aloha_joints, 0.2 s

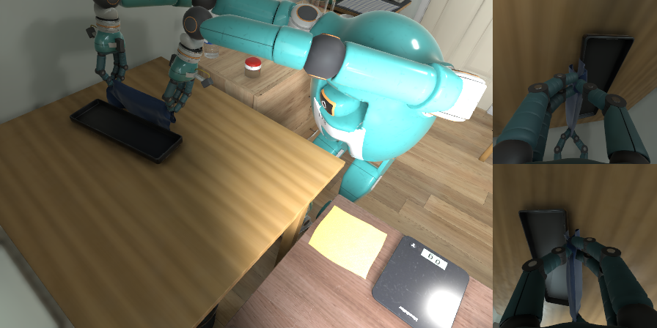R joints 104 83 -65 64 -85 89 -15, 618 -484 89, 19 2 -98, -91 -36 -18, 0, tips 0 -10 146, 12 3 147, -12 3 147. L joints 142 -7 -93 31 -74 75 89, 538 -277 87, 33 -13 -93, 89 37 26, 0, tips 0 9 145, 12 -3 147, -12 -4 147. Torso joints 378. Base. Camera 864 375 622, -47 -49 -73, -76 64 6
[2.481, -0.121, -1.618, 0.545, -1.299, 1.301, 1.552, 0.00, 0.000, 0.009, 0.145, 0.012, -0.003, 0.147, -0.012, -0.004, 0.147, 1.822, 1.454, -1.127, 1.113, -1.485, 1.551, -0.263, 0.00, 0.000, -0.010, 0.146, 0.012, 0.003, 0.147, -0.012, 0.003, 0.147, 0.378, 0.000, 0.000, 0.000]

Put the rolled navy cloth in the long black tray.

[2.469, -0.076, -1.639, 0.618, -1.327, 1.258, 1.565, 0.00, 0.000, -0.002, 0.141, 0.012, 0.005, 0.143, -0.012, 0.007, 0.142, 1.834, 1.406, -1.129, 1.052, -1.490, 1.555, -0.272, 0.00, 0.000, 0.002, 0.140, 0.012, -0.006, 0.142, -0.012, -0.007, 0.142, 0.378, 0.000, 0.000, 0.000]
